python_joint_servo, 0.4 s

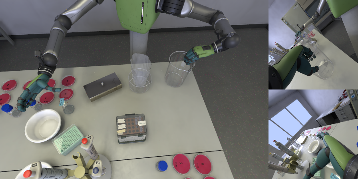R joints 65 30 -64 68 25 -15 125, 814 -110 228, 49 85 -18, 87 -50 1, 96, tips 15 -36 106, 21 130 107, 4 131 108, -13 131 104, -30 123 85. L joints 119 135 -108 122 127 -86 -71, 220 425 160, 16 -27 -95, -43 85 -31, 30, tips 15 -24 125, 21 -70 126, 4 -68 125, -12 -68 122, -27 -71 109. Camera 891 366 783, -47 -21 -86, -42 91 1
right.servo_j([1.142, 0.528, -1.125, 1.182, 0.430, -0.253, 2.184])
right.gripper.move(0.096)
right.move_thumb(0.015, -0.036, 0.106)
right.move_index(0.021, 0.130, 0.107)
right.move_middle(0.004, 0.131, 0.108)
right.move_ring(-0.013, 0.131, 0.104)
right.move_little(-0.030, 0.123, 0.085)
left.servo_j([2.085, 2.362, -1.877, 2.122, 2.213, -1.497, -1.238])
left.gripper.move(0.030)
left.move_thumb(0.015, -0.024, 0.125)
left.move_index(0.021, -0.070, 0.126)
left.move_middle(0.004, -0.068, 0.125)
left.move_ring(-0.012, -0.068, 0.122)
left.move_little(-0.027, -0.071, 0.109)

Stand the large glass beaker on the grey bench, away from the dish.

right.move_thumb(0.015, -0.036, 0.107)
right.move_ring(-0.013, 0.131, 0.105)
right.move_little(-0.031, 0.125, 0.083)
left.servo_j([2.068, 2.336, -1.774, 2.128, 2.272, -1.533, -1.174])
left.gripper.move(0.052)
left.move_thumb(0.015, -0.013, 0.125)
left.move_index(0.021, -0.080, 0.126)
left.move_middle(0.004, -0.080, 0.126)
left.move_ring(-0.012, -0.080, 0.122)
left.move_little(-0.027, -0.081, 0.109)
